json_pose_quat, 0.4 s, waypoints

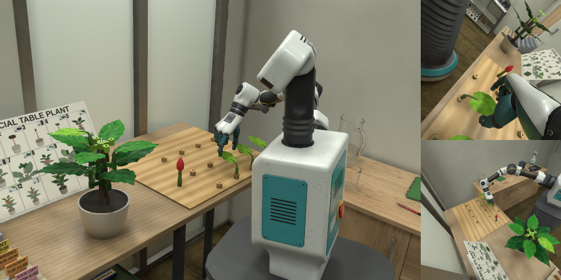R 410 -552 108, 3 -1 -100, 25 97 0, 44, tips 15 6 124, 15 87 125, 6 43 74, -10 40 66, -21 39 60. Base. Camera -185 886 823, 39 -83 -40, -89 -44 6
{"arm": {"position": [0.410, -0.552, 0.108], "rotation": [0.015, 0.127, 0.992, -0.004], "gripper": 0.044, "thumb": [0.015, 0.006, 0.124], "index": [0.015, 0.087, 0.125], "middle": [0.006, 0.043, 0.074], "ring": [-0.010, 0.040, 0.066], "little": [-0.021, 0.039, 0.060]}, "base": [0.000, 0.000, 0.000]}

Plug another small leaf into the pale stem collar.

{"arm": {"position": [0.409, -0.552, 0.071], "rotation": [0.019, 0.127, 0.992, 0.001]}}
